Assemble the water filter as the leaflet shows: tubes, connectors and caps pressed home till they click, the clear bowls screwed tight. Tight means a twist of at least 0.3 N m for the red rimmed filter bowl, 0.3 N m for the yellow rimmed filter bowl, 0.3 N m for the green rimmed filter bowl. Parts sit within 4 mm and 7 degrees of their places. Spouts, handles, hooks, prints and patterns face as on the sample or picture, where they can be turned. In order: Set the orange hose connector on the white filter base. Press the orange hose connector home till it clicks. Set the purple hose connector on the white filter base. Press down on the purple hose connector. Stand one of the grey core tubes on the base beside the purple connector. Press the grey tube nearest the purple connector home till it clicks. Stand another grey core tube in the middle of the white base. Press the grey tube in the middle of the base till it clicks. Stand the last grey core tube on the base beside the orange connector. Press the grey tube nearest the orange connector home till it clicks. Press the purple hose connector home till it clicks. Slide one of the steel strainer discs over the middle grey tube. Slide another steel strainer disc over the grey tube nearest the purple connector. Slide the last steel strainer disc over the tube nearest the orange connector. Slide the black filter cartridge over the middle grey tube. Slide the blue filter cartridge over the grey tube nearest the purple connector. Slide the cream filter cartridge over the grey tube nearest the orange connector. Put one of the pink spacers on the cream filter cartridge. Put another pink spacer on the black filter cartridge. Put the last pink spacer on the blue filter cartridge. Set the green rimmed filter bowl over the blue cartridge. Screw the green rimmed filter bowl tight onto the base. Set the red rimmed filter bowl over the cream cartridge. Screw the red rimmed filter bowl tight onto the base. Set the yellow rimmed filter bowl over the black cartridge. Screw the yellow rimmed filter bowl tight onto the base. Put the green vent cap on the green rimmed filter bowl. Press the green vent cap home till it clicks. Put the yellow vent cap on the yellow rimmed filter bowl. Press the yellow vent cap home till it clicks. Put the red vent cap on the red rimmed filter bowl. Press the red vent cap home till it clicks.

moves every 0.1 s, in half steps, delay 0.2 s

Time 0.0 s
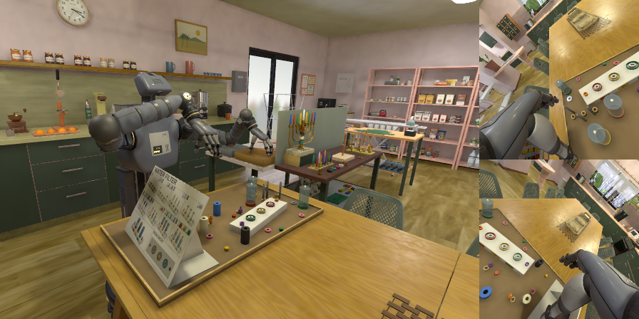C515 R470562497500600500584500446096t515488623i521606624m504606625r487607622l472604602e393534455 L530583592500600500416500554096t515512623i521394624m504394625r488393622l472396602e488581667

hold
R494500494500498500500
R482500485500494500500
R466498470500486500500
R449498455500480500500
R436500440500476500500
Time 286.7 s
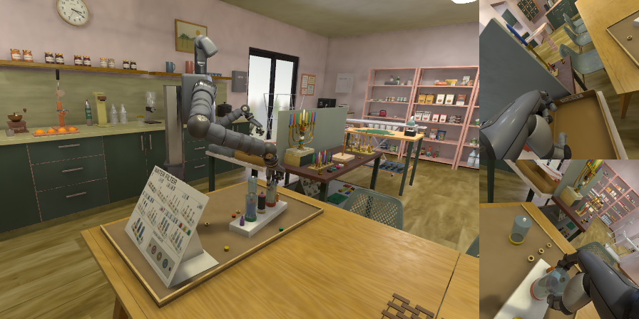C515 R543611542499600500559501581046t515516624i524577625m506577626r491540561l480539554e459536503 L536585728500600500408500539028t516483607i516423608m506456574r490459566l479461559e445574737

R500500500500582500500e427606563
R499500498499586498500r500501498l500501499
R500502500497594499500
R500502500498602501500
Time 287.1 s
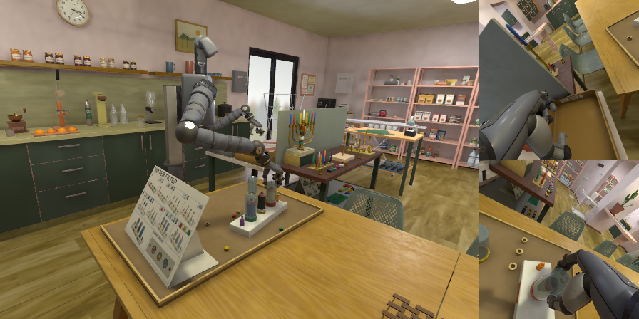C515 R543611542499600501594500534046t515516624i524576625m506577626r490540558l479540552e446547509 L536585727500600500408500539028t516483607i516423608m506456574r490459566l479461559e446574737

R500500500498606501500t502518497r500502499l500501499
R500500500498608501500
R500500500499608503500
R500500500499602503500
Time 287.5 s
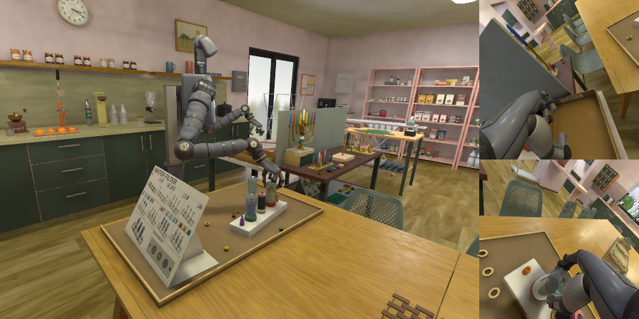C515 R543611542500600501593500463046t515516624i524576626m506576626r490541557l478541551e441571532 L536585728500600500408500539028t516483607i516423608m506456574r490459566l479461559e445574736

R500500500498584501500
R501500502498560501500t501513498i499494499m500493498e550520556
R500500500501536502500t500504500i500498500m500498500
R500500500501518502500t500499500i500501500m500501500
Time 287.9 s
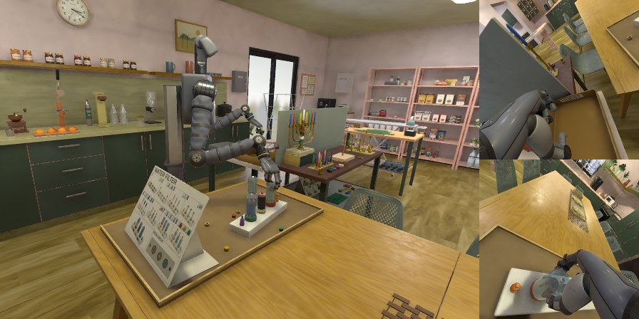C515 R543612541501600500546500411046t516515624i524576625m506576626r490543556l478542551e453584556 L536585728500600500408500539028t516483607i516423608m506456574r490459566l479461559e445574736

Rt500498500i500503500m500502500
Rt501497500i500504500m500504500
Rt501496500i500505500m500505500
Rt500497500i500504500m500505500r500498503l500499501
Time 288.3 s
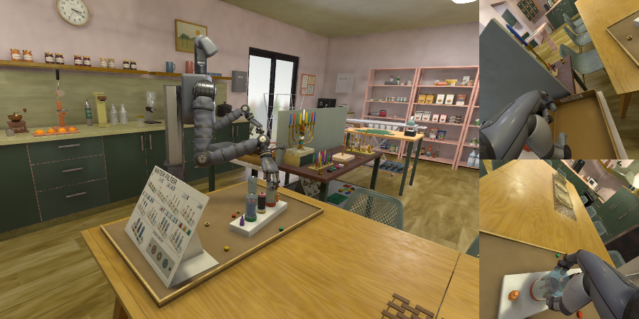C515 R543611541500600500529500404050t515513624i524578626m506578626r490543556l478542551e457586561 L536585728500600500408500539028t516483607i516423608m506456574r490459566l479461559e445574736

Rt499499500r500498506l501498505
R500500500500482500500r500499505l500498504
R500500500500456500500r500500503
R497500499500428500500m500500499r500500502l501498503
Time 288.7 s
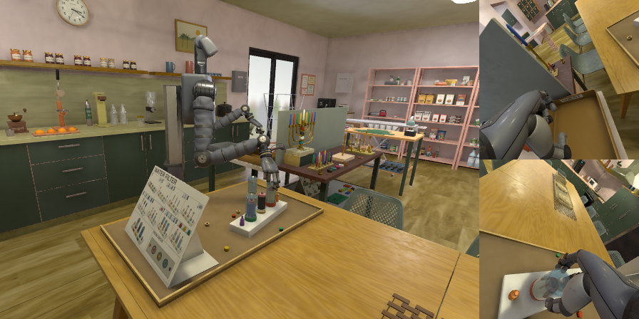C515 R543612541500600500529500404057t516510624i524582626m506583626r490541557l478541551e457586561 L536585728500600500408500539028t516483607i516423608m506456574r490459566l479461559e445574736

R497500499500406500500r500500502e431456399
R499500498500396500500
R500498500502394499500r500500502l500500501
R500498500502394499500r500500502
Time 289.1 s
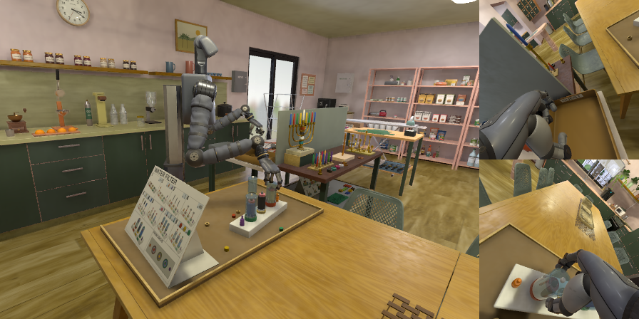C515 R543612542499600500563500423058t515510624i524583626m506583625r490541562l479538556e447580547 L536585728500600499408500539028t516483607i516423608m506456574r490459566l479461559e445574736

R500500500502394499500l500501501
R500498500502400499500r500500502
R500498500504408499500l500501501
R502500499502414499500
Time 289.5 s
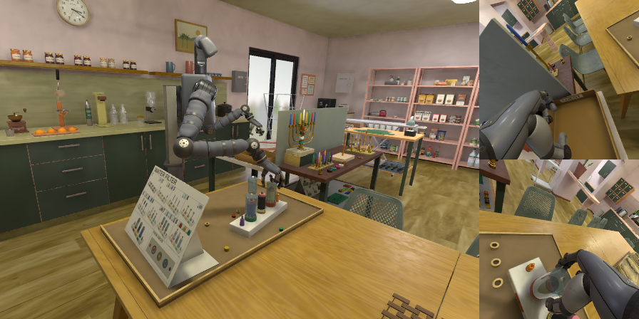C515 R542612542499600499600501499058t515510625i524583626m506583625r490541565l479538558e441561521 L536585728500600500408500539028t516483607i516423608m506456574r490459566l479461559e445574737

R503500497502418499500l500500501e567414450
R501498497502422499500
R502498499502416499500
R500498500500404500500
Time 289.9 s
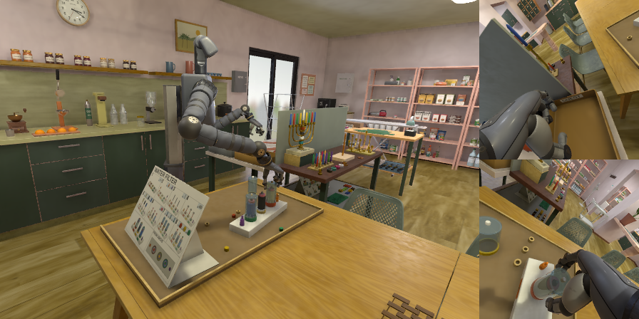C515 R542612542499600499580501560058t515510625i524583626m506583625r490541566l479539559e453537504 L536585728500600500408500539028t516483607i516423608m506456574r490459566l479461559e445574737

R500498500502396499500
R503498501502394499500
R503500501500394500500
R500500500498394501500
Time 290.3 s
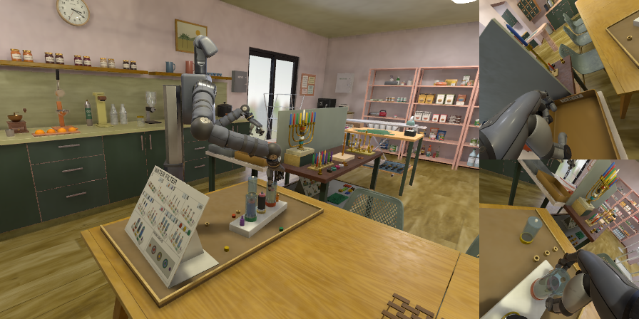C515 R542612541500600500525500597058t515510625i524583626m506583625r490541566l479539559e466541506 L536585728500600500408500539028t516483607i516423608m506456574r490459566l479461559e445574737

R500500500498402501500t500505500i500495500m500495501
R500500500500418500500
R499500498499446503500i500495500m500495500
R499500498498476501500t500504500i500495500m500494500
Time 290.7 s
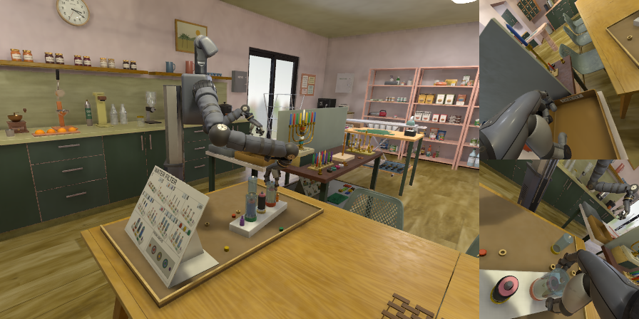C515 R543611542501600500452500588056t515511625i524582626m506583625r490541566l479539559e483547513 L536585728500600500408500539028t516483607i516423608m506456574r490459566l479461559e445574737

R498500501498508501500t500499500i500499500m500494500
R497500499500538500500t500505499i499497499m500497499r500500499
R499502498500566500500t501512498i499494499m500495498r500500497l500501498
R499502498500590500500t501519497i499492499m500493498l501500497
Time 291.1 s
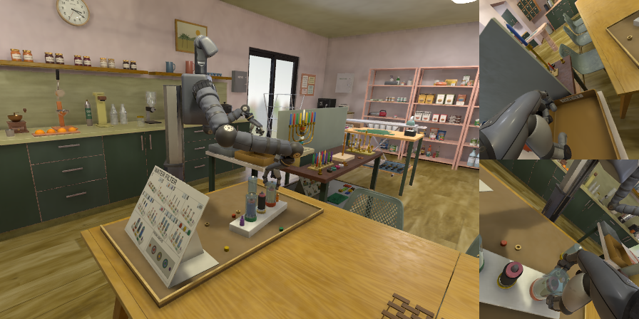C515 R543611542500600500433500574048t516514625i524578626m506578626r490541566l479539559e487548516 L536585728500600500408500539028t516483607i516423608m506456574r490459566l479461559e445574737

R500500500500602500500r500500497l501501497
R500500500500606500500t502518497i499490499m499491498r500500497l501501497
R500500500499608498500m499490498
R500502500499608498500r499500497l500500498
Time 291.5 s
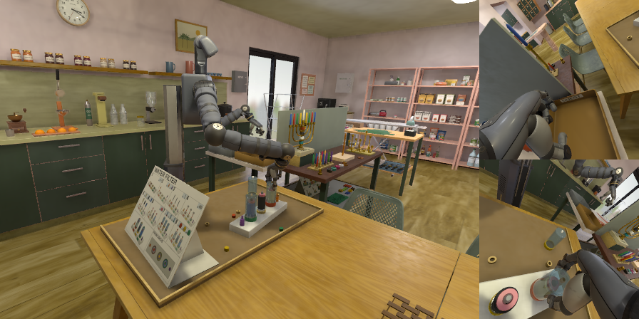C515 R543612542499600500488500599046t514516624i524577625m507577625r490541563l479539557e474545509 L536585728500600500408500539028t516483607i516423608m506456574r490459566l479461559e445574737

R499502498499600498500r499500497l500500498
R499502498500588500500e456464484
R500502500500578500500r500501497l500501498e450514508
R501500502500578500500e431574538
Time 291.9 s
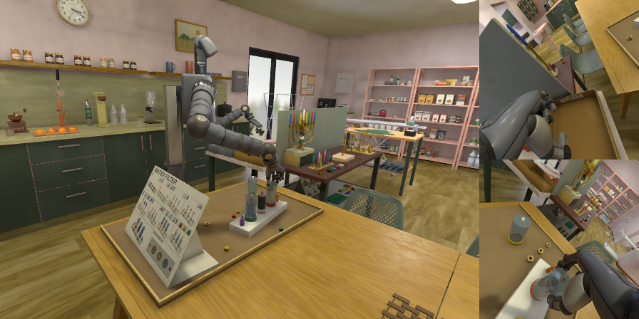C515 R543612542500600500561500580046t515516624i524576626m506577625r490541560l479540554e459536503 L536585728500600500408500539028t516483607i516423608m506456574r490459566l479461559e445574737

R498500501499580498500e429604562
R499500498497584499500r500501498l500501499
R500502500498594501500
R500502500498604501500
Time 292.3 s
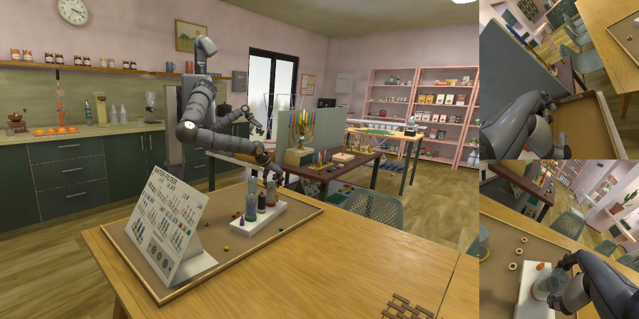C515 R543612542500600501594500534046t515516624i524576626m506577625r490541557l478541552e446547509 L536585728500600500408500539028t516483607i516423608m506456574r490459566l479461559e445574737

R500500500498608501500
R500500500498608501500
R500500500500606500500
R500500500500600500500
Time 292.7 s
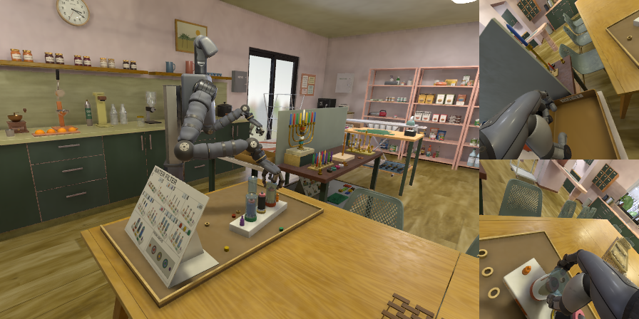C515 R543612541500600500593500463046t516516624i524576626m506577626r490542556l478542551e441571533 L536585728500600500408500539028t516483607i516423608m506456574r490460566l479461559e446574737

R500500500499582503500
R500500500499560503500t500513498i499494499m500494498r500501500
R500500500499536503500t500504500i500498500m500498500r500501500
R500500500500518500500t500499500i500501500m500501500r500499500e516502509
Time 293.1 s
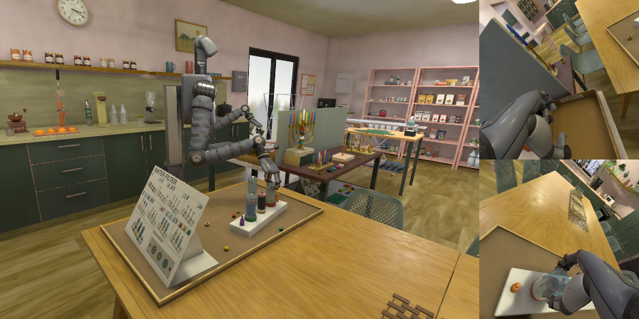C515 R543612542501600501551500414046t516516624i524576626m506577626r490542556l478542551e453585557 L536585728500600500408500539028t516483607i516423608m506456574r490459566l479461559e445574737

Rt501498500i500502500m500502500r500499500
Rt501497500i500504500m500503500
Rt501496500i500505500m500505500
Rt500496500i500505500r500498503l500500503
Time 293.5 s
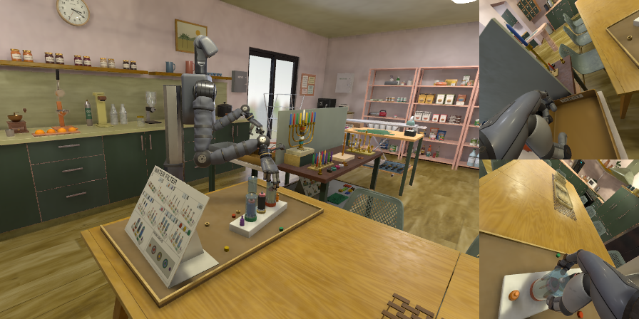C515 R543612541501600500529500404049t515514624i524578626m506578626r490542556l478542551e457586561 L536585728500600500408500539028t516483607i516423608m506456574r490459566l479461559e445574737

Rt499498500i500503500r500499506l501498505
R500500500500480500500t499500500r500499505l500499503
R500500500500456500500l501498505
R499500498500428500500r500500502
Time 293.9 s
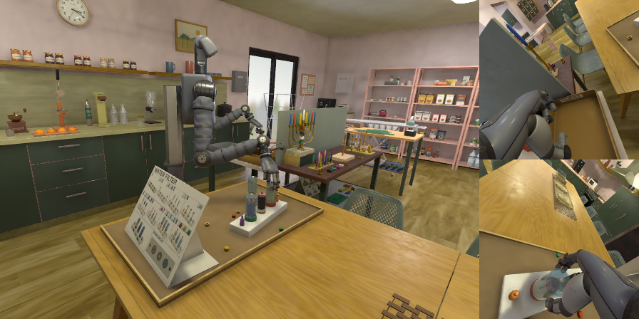C515 R543612542500600500529500404058t516510624i524583626m506583626r490540559l478541554e457586561 L536585728500600500408500539028t516483607i516423608m506456574r490459566l479461559e445574736

R499500498500408500500r500500502
R499498498500396500500r500500502l500500502e437436380
R498498501502394499500r500500502
R500498500502394499500r500500502
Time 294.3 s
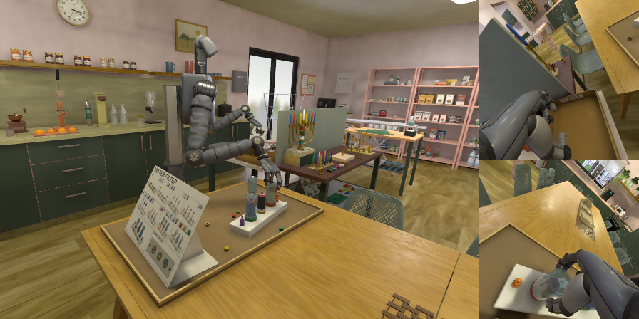C515 R543612541500600500570500429058t515510624i524583626m506583626r490540563l479539558e447581547 L536585728500600500408500539028t516483607i516423608m506456574r490459566l479461559e445574737

R500500500502394499500r500500502
R500498500502400499500
R500498500502408499500
R502498499502414499500
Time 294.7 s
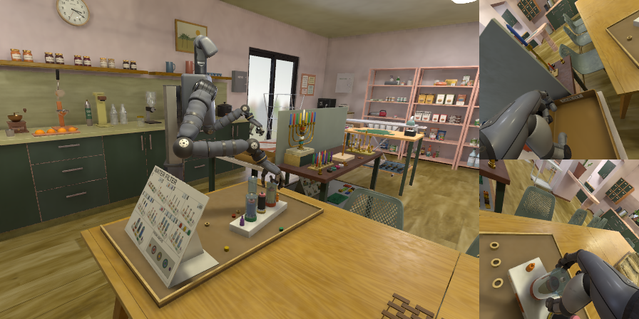C515 R542612542499600499600501499058t515510624i524583626m506583626r490540565l479539560e441561520 L536585728500600500408500539028t516483607i516423608m506456574r490459566l479461559e446574737

R501500497502420499500e566418453
R503500497502424499500
R502498499502418499500
R502496499502406499500
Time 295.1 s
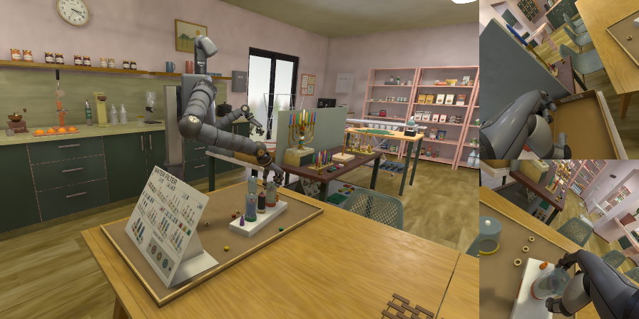C515 R542612542499600499581501559058t515510624i524583626m506583626r490540566l479539560e453537504 L536585728500600500408500539028t516483607i516423608m506456574r490459566l479461559e445574737

R500498500502398499500
R501500502502394499500
R501500502500394500500
R500500500498394501500
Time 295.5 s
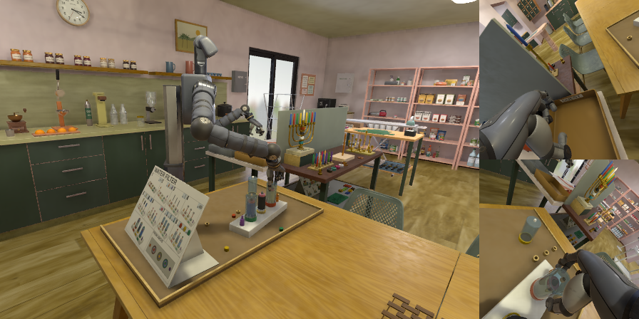C515 R543612541500600500527500596058t515510624i524583626m506583626r490540566l479539560e465541506 L536585728500600500408500539028t516483607i516423608m506456574r490459566l479461559e446574737

R500498500498400501500t500505500i500495500m500495500
R500498500500416500500
R499500498498442501500t500505500m500494500
R499502498498472501500t500504500i500494500m500494500
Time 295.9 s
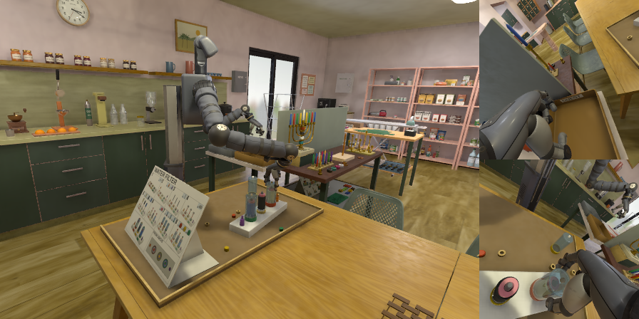C515 R543612542500600500453500588056t515511624i524582626m506582626r490540566l479539560e482547513 L536585728500600500408500539028t516483607i516423608m506456574r490460566l479461559e446574737

R500502500498504501500t500499500i500494500m500499500
R500502500500536500500t499500500i500499500m500499500
R500502500500566500500t500507499i499498499m500496498r500500499l500500499
R499502498500588500500t501515498i499495499m500493498r500500497l500500497
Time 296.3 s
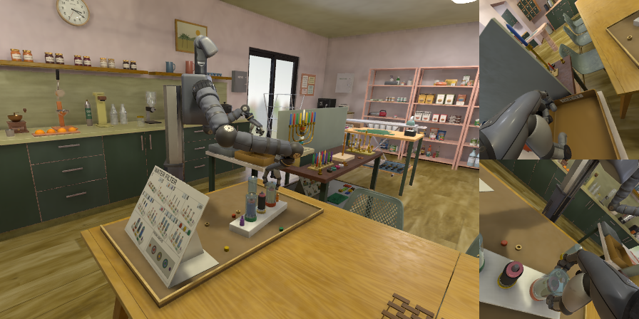C515 R543612542500600500434500575048t515514624i524577626m506578626r490540566l479539560e487548516 L536585728500600500408500539028t516483607i516423608m506456574r490460566l479461559e446574737

R499502498500600500500t502519497i499492498m500491497l501500497
R500500500500606500500i499492499m500491498r500500497
R500500500499606498500i499491499m500490498r500500497l501501498
R499500498499606498500l500500498
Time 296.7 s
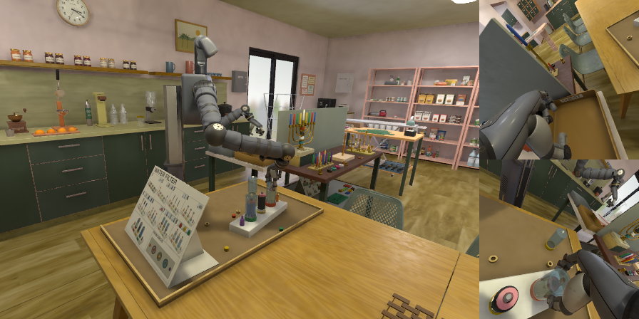C515 R543612542500600500487500599046t515516624i524576625m506577625r490540564l479539557e475545510 L536585728500600500408500539028t516483607i516423608m506456574r490459566l479461559e446574737

R499502498500602500500r500500497l500500498
R499502498500590500500r500500497l500500498
R500502500499578498500e450506503
R499502503499576498500r500501497l500501498e430570536
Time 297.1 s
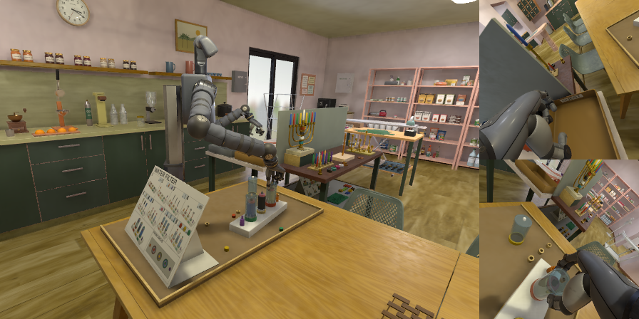C515 R543612542499600500560500580046t515516624i524576625m507577625r490540561l479540555e459537503 L536585728500600500408500539028t516483607i516423608m506456574r490460566l479461559e446574737

R498500501500580500500e426604561
R499502498498584501500
R499502498498592501500r499501499l500501498
R500502500498602501500
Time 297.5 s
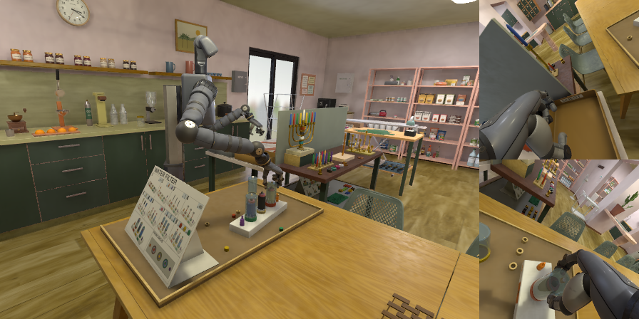C515 R543612542500600501591500542046t515516624i524576626m507577625r491540558l479540553e447546509 L536585728500600500408500539028t516483607i516423608m506456574r490460566l479461559e446574737

R500502500498608501500
R500500500498608501500t502518497r500502499
R500500500499606503500
R500502500501602502500
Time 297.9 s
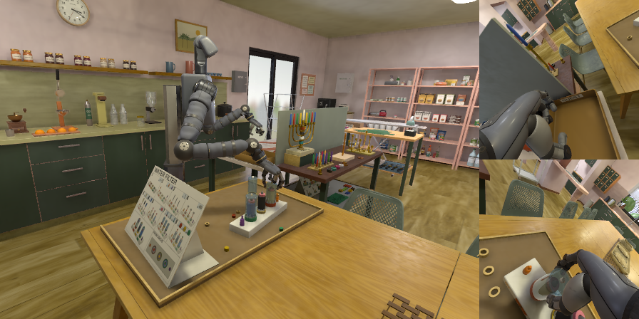C515 R543612542500600501597500474046t516516624i524576626m507577625r490541556l478541551e441571532 L536585728500600500408500539028t516483607i516423608m506456574r490459566l479461559e445574737

R500500500498586501500
R501500502498562501500t500514498i499494499m499493498
R500500500498536501500t500505500i500498500m500498500
R500500500501518502500t500499500i500501500m500501500
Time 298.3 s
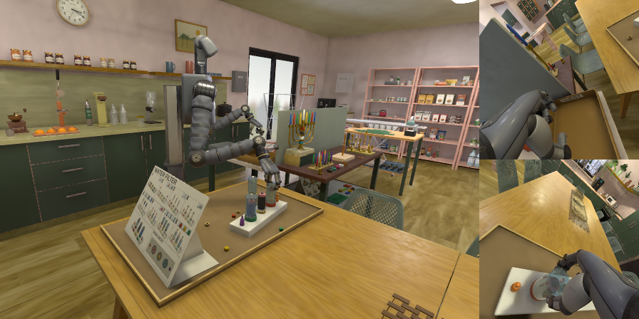C515 R543612541500600500546500411046t516516624i524576626m507576625r490543556l478542551e452584556 L536585728500600500408500539028t516483607i516423608m506456574r490460566l479461559e445574737

Rt501498500i500502500m501502500
R500500500500502500500t501497500i500503500m500503500
Rt501496500i500504500m500504500
Rt500496500i500505500m500504500r500498504l500499503
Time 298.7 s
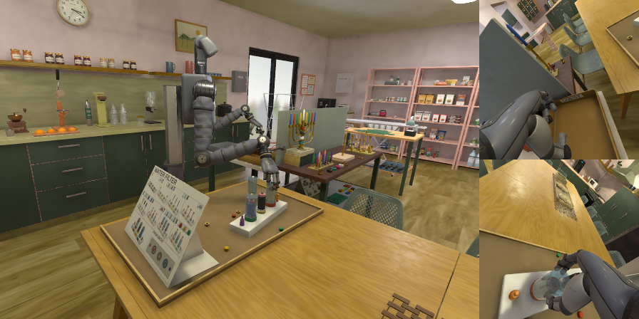C515 R543612541500600500530500404049t516514624i525578626m507578626r490543556l478542551e457586562 L536585728500600500408500539028t516483607i516423608m506456574r490460566l479461559e445574737

Rt499498500i499504500r500499504
R500500500500488500500r500498507l501498506
R500500500500464500500r500500504l500499503e468488459
R499500498500436500500r500500504
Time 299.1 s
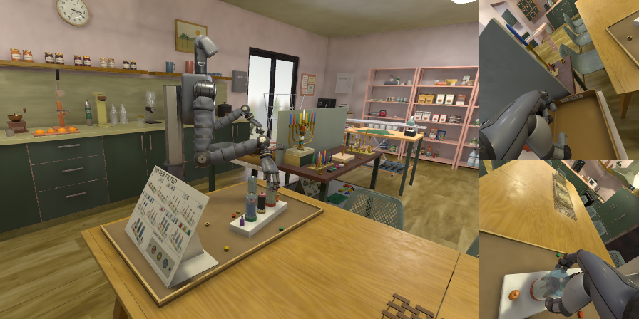C515 R543612542500600500529500404058t516510624i524583626m507583626r490542559l478541553e457586562 L536585728500600500408500539028t516483607i516423608m506456574r490460566l479461559e445574736

R497500499500412500500r500500502l500500502
R497500499500398500500r500500502
R500500500502394499500r500500502e448424374
R501498502502394499500r500499501l500500502
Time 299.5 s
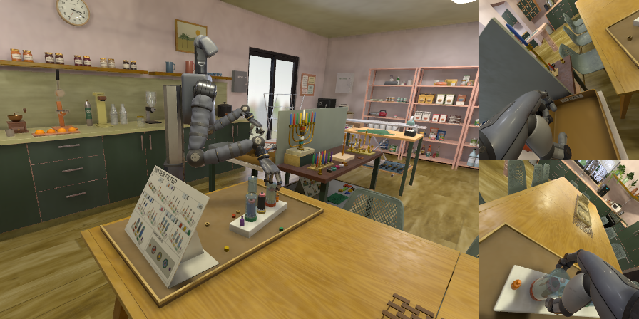C515 R543613541500600500566500425058t516510624i524583626m507583626r490541564l478540556e448581549 L536585728500600500408500539028t516483607i516423608m506456574r490460566l479461559e445574736

R500498500502394499500r500499501
R502498499502398499500r500499501l501500501
R502498499502406499500l501500501
R500500500502414499500
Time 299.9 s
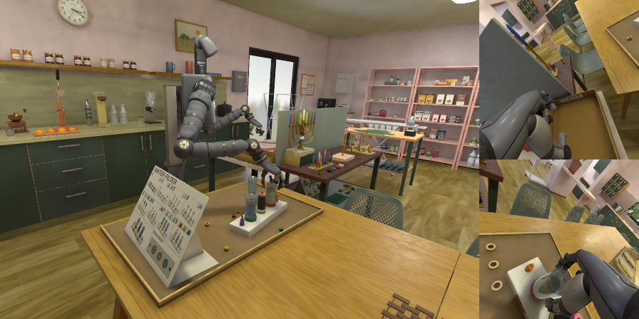C515 R542613542499600499600501493058t516510624i524583626m507583626r490540565l478539559e441562522 L536585728500600500408500539028t516483607i516423608m506456574r490460566l479461559e445574736

R499500498502420499500e563406445
R503498497502424499500
R503498497502424499500
R502498499502412499500
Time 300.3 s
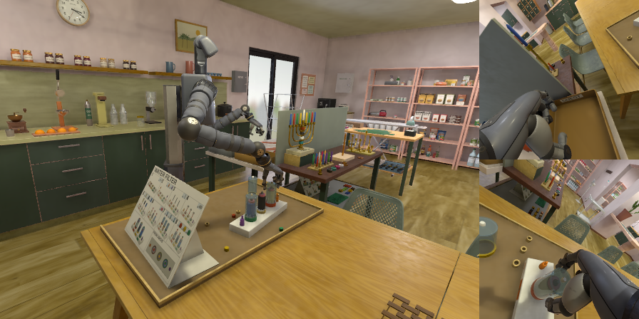C515 R542613542499600499584501555058t516510624i524583626m507583626r490540566l479539560e452538504 L536585728500600500408500539028t516483607i516423608m506456574r490460566l479461559e445574736

R501498502502400499500
R501498502502394499500
R500500500500394500500
R500500500500394500500
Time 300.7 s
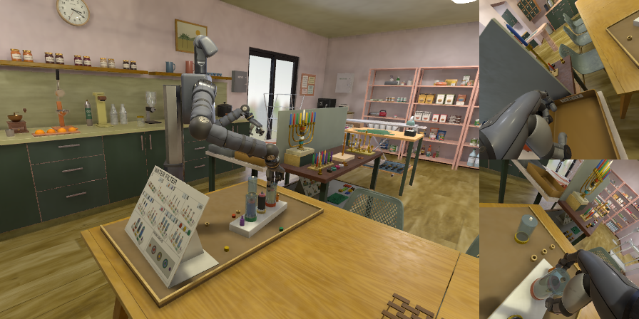C515 R543613541500600500535500594058t516510624i524583626m507583626r490540566l479539560e464540505 L536585728500600500408500539028t516483607i516423608m506456574r490460566l479461559e445574736

R500500500500396500500t499504500i500496500m500495500
R500498500498410501500t499505500
R500500500498430501500t500505500i500496500m500495500
R500500500498460501500t500504500i500495500m500494500
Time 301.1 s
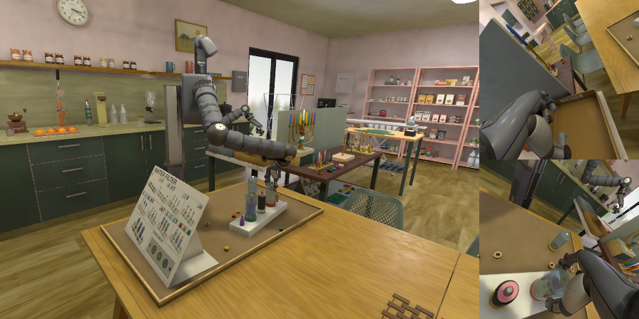C515 R543612542501600501459500591057t515511624i524583626m507582626r490540566l479539560e481547512 L536585728500600500408500539028t516483607i516423608m506456574r490460566l479461559e445574736

R500500500498490501500t500499500i500495500m500499500
R499502498498524501500i500494500
R499502498500554500500t500504500i500498500m500497499
R499502498500580500500t500511499i499495499m499493498r500500498l500500498
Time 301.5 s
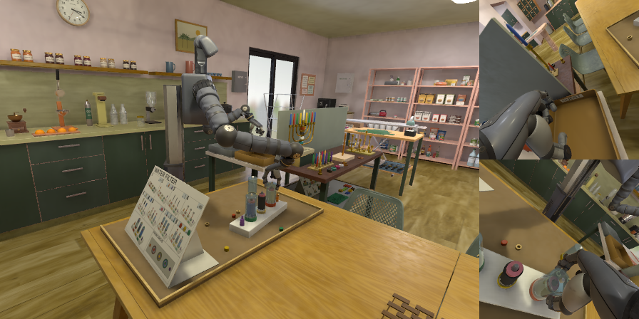C515 R543612542500600500432500574049t516514625i524577626m507577626r490540566l479539560e487548516 L536585728500600500408500539028t516483607i516423608m506456574r490460566l479461559e445574736

R501502497500598500500t501518497i499492498m499490497r500500497
R501500497500606500500t501518497l501500497
R501500497499606498500i499490498m500489498r500500497
R500500500499606498500r500500497l501500498
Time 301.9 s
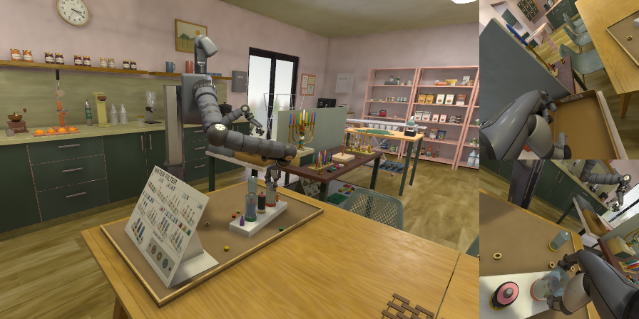C515 R543613542499600500479500598046t515515624i524576625m506577625r490540565l479539558e477546511 L536585728500600500408500539028t516483607i516423608m506456574r490460566l479461559e445574736

R501500497499606498500r500500497l500500498
R501502497499596498500r500500497l500500498
R500500500500582500500e456480490
R500500500500576500500t501517497r500501497l500501498e439544520
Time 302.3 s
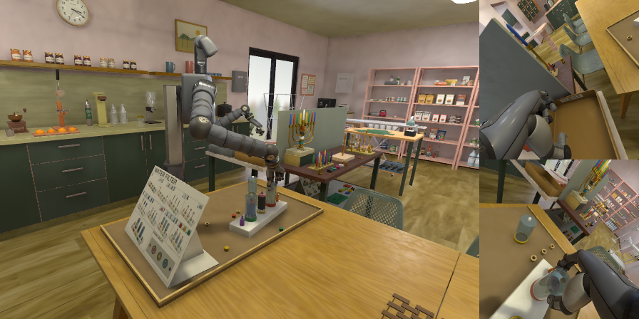C515 R543613542499600500545501589045t515516624i524576625m506577625r490540562l479539556e460538504 L536585728500600500408500539028t516483607i516423608m506456574r490460566l479461559e445574736

R500502500500578500500e427592550
R499500498499582498500
R499500498497590499500r499501498l500501498
R499500498498600501500
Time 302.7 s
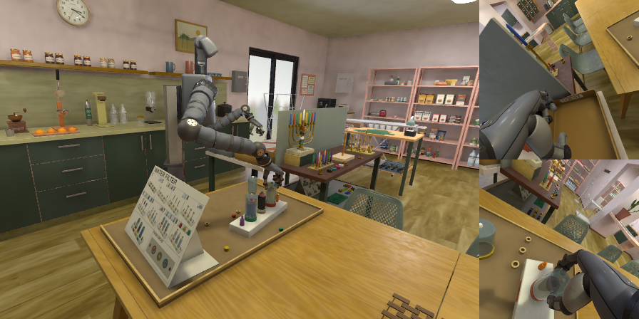C515 R543613542499600500588501547045t515516624i524575625m506576625r491540559l479540554e448544507 L536585728500600500408500539028t516483607i516423608m506456574r490460566l479461559e446574737

R499500498500606500500
R499500498500606500500r500502499l500501499
R499500498498606501500
R500500500498606501500
